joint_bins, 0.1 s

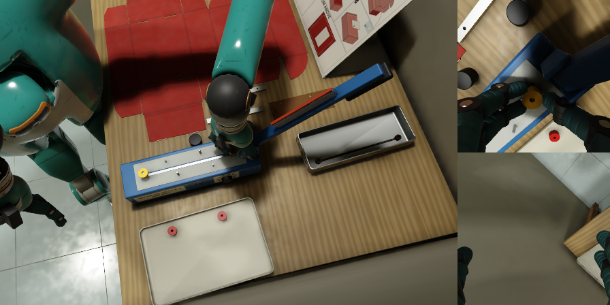R joints 121 41 -83 110 101 -107 -18, 391 -91 285, 20 -43 -88, -27 84 -48, 126, tips 0 -75 146, 12 74 147, -12 74 147. L joints 62 80 -55 116 -95 84 70, 406 316 98, 1 0 -100, 94 34 1, 15, tips 0 17 145, 12 -15 147, -12 -15 147. Torso joints 474. Base. Camera 643 172 829, -30 17 -94, 58 81 -5

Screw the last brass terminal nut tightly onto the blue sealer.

128 128 128 128 128 128 128 255 128 128 128 128 128 128 128 128 128 128 128 128 127 129 128 89 0 128 125 127 128 131 127 128 130 127 128 128 128 128
